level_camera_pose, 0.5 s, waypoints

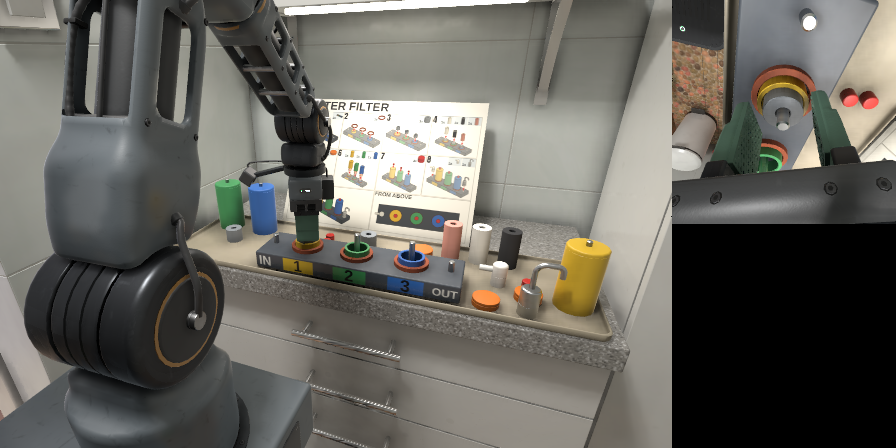R -56 286 634, 0 100 1, -7 -1 100, 44. Camera 364, -1 40 91, 100 2 0
R486571409500600501493499600044

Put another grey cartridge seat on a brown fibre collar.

R503567418500600500493500600045
